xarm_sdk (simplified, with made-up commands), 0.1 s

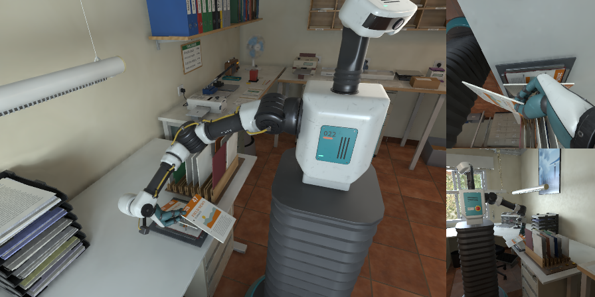R 98 -505 132, -71 67 -20, -1 -29 -96, 0, tips 14 38 124, 21 50 125, 7 51 125, -12 49 121, -29 105 102. Base. Camera 702 -72 864, -80 -32 -51, -36 93 -4
arm.set_servo_cartesian([98.3, -504.7, 132.0, -101.6, 12.7, 44.2])
arm.set_gripper_position(0)
arm.move_thumb(13.7, 37.8, 124.5)
arm.move_index(21.2, 50.5, 125.3)
arm.move_middle(6.6, 51.3, 124.7)
arm.move_ring(-12.0, 48.6, 120.8)
arm.move_little(-28.6, 104.6, 102.1)
base.move(0.0, 0.0, 0.0)

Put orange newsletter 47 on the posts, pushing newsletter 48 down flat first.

arm.set_servo_cartesian([96.8, -508.8, 121.0, -101.4, 12.7, 44.4])
arm.move_thumb(17.1, 72.1, 107.5)
arm.move_index(18.7, 29.3, 114.3)
arm.move_middle(5.3, 41.4, 119.0)
arm.move_ring(-11.4, 45.2, 119.2)
arm.move_little(-29.3, 104.7, 101.8)
base.move(0.0, -0.1, 0.0)
